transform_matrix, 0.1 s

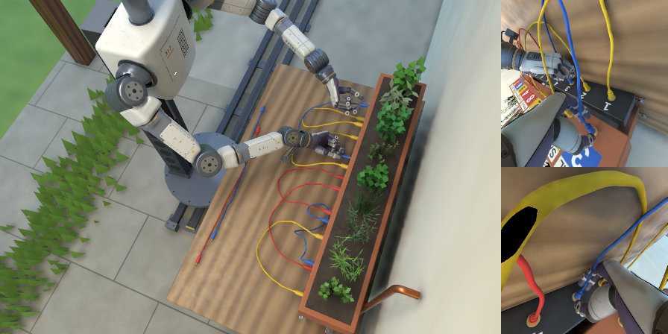R 711 -21 38, 97 -19 -14, 5 75 -66, 25, tips 15 27 124, 24 67 126, 6 67 125, -10 40 66, -22 39 60. L 728 160 136, 99 4 -16, 5 84 54, 26, tips 15 -26 125, 24 -67 126, 6 -68 125, -10 -40 66, -22 -39 60. Base. Camera 746 -736 1422, -23 37 -90, 94 32 -10
right matrix: -0.234 0.053 0.971 0.711 -0.632 0.750 -0.193 -0.021 -0.739 -0.659 -0.142 0.038; gripper: 0.025; thumb: 0.015 0.027 0.124; index: 0.024 0.067 0.126; middle: 0.006 0.067 0.125; ring: -0.010 0.040 0.066; little: -0.022 0.039 0.060
left matrix: -0.156 0.054 0.986 0.728 0.544 0.838 0.040 0.160 -0.825 0.543 -0.160 0.136; gripper: 0.026; thumb: 0.015 -0.026 0.125; index: 0.024 -0.067 0.126; middle: 0.006 -0.068 0.125; ring: -0.010 -0.040 0.066; little: -0.022 -0.039 0.060
base: 0.000 0.000 0.000

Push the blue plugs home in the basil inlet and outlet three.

right matrix: -0.235 0.052 0.971 0.711 -0.631 0.751 -0.193 -0.021 -0.739 -0.658 -0.143 0.037; gripper: 0.026; thumb: 0.015 0.026 0.124; middle: 0.006 0.067 0.126; little: -0.021 0.040 0.060
left matrix: -0.157 0.055 0.986 0.729 0.543 0.839 0.040 0.160 -0.825 0.542 -0.161 0.135; gripper: 0.027; middle: 0.006 -0.067 0.125; ring: -0.009 -0.040 0.066; little: -0.021 -0.039 0.060
